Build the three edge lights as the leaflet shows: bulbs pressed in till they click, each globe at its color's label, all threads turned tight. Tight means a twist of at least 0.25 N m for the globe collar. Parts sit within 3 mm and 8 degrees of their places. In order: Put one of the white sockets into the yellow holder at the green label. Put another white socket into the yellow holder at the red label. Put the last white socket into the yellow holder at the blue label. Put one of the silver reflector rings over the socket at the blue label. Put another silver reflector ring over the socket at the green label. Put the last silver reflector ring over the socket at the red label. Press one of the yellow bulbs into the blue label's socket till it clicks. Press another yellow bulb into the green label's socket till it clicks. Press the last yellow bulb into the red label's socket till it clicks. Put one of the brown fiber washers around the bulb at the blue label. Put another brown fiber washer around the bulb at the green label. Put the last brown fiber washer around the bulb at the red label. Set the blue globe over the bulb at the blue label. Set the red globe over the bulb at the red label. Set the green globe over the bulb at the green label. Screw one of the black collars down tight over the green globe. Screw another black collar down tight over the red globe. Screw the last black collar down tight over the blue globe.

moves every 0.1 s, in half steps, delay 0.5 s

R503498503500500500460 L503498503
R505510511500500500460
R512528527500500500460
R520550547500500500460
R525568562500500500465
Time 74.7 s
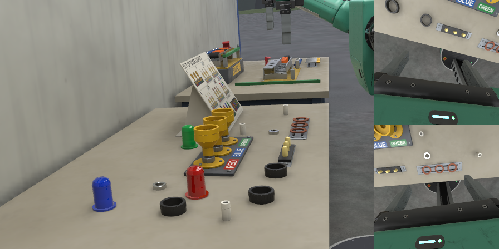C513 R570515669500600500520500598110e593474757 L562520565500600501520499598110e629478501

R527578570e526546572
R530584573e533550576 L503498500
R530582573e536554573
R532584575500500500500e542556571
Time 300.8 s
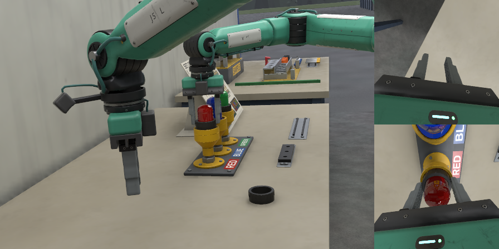C513 R506572579500600500594500466058e584514629 L471563432500600500492500600034e541473378

R499498499500610500500
R499498499500610500500
R499498499500612500500e496492496
R500498500500610500500
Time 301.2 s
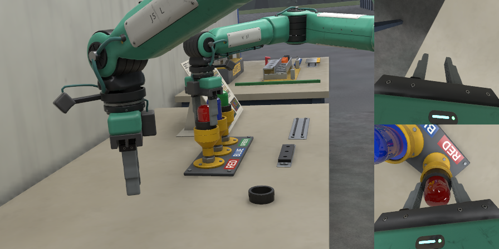C513 R506572579500600500543500410058e584512629 L471563432500600500492500600034e541473378

R500498500500610500500
R500498500500610500500
R500498500500610500500e495492494
R500498500500610500500
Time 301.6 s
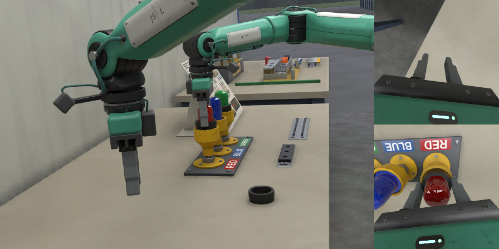C513 R506572579500600500475500403057e584512629 L471563432500600500492500600034e541473378

R500498500500608500500
R500498500501608499500
R500498500501608499500e493490493
R500498500500604500500
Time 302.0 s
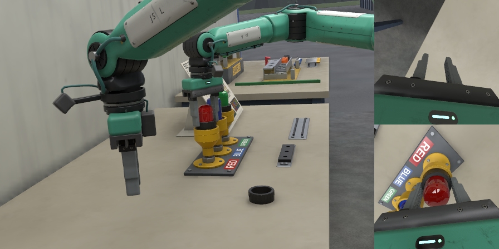C513 R506572579500600500409500459057e584510629 L471563432500600500492500600034e541473378

R500498500500566500500
hold
R501498499500504500500
hold
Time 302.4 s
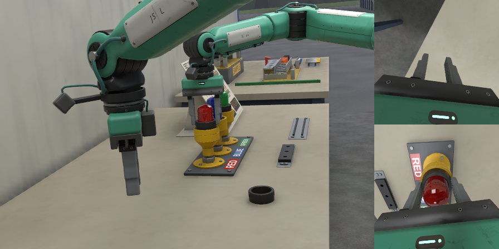C513 R506572579500600500406500535057e584508628 L471563432500600500492500600034e541473378

hold
R500498500500500500510
hold
hold
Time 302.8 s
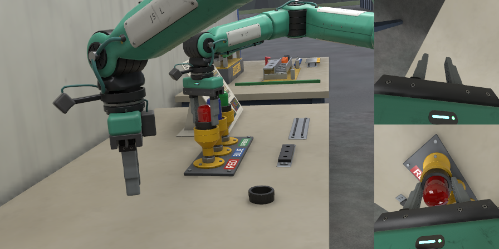C513 R506572579500600500427500568057e584507628 L471563432500600500492500600034e541473378

hold
R503498500499492501500
R503498500499456501500
R503498500500416500500
